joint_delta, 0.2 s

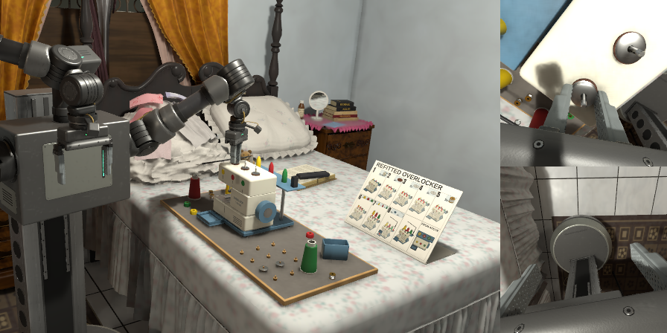R joints 161 14 -123 117 -44 56 -164, 371 -110 1118, 0 0 -100, 0 -100 0, 110. L joints 136 34 73 113 63 29 -52, 118 675 955, 0 0 -100, 31 -95 0, 29. Torso joints 601. Base. Camera 1430 -672 1529, -64 70 -30, 72 69 7

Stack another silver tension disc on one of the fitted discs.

L500500499500500500500515
